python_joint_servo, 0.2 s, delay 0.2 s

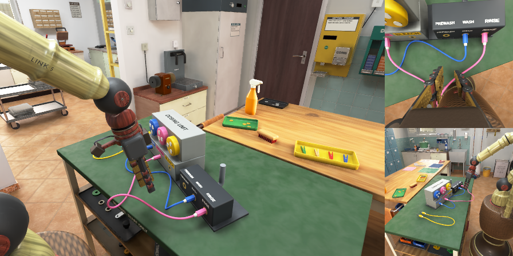R joints -5 -33 34 127 -3 39 17, 366 20 110, 22 -2 -97, -17 -99 -2, 28. Torso joints 120. Base. Camera 130 -455 531, 58 69 -43, 76 -64 1
arm.servo_j([-0.083, -0.579, 0.598, 2.213, -0.053, 0.687, 0.289])
arm.gripper.move(0.028)
torso.move(0.120)
base.move(0.000, 0.000, 0.000)

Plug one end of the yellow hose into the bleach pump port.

arm.servo_j([-0.443, -0.785, 0.555, 2.368, -0.062, 0.594, 0.638])
torso.move(0.119)
